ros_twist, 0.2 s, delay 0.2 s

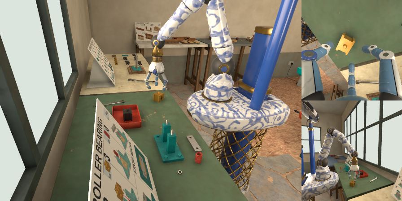R 360 -169 84, 1 1 -100, 64 -77 0, 73, tips 0 -58 147, 33 19 146, -33 19 147. Base. Camera 624 802 508, -21 -86 -46, -97 22 2

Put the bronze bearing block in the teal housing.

twist: {linear: {x: -0.001, y: 0.000, z: -0.002}, angular: {x: 0.00, y: 0.00, z: 0.00}}
gripper: {position: 0.074}
thumb: {thumb_x: 0.000, thumb_y: 0.000, thumb_z: 0.000}
index: {index_x: 0.000, index_y: 0.000, index_z: 0.000}
middle: {middle_x: 0.000, middle_y: 0.000, middle_z: 0.000}
cmd_vel: {linear: {x: 0.000, y: 0.000}, angular: {z: 0.00}}
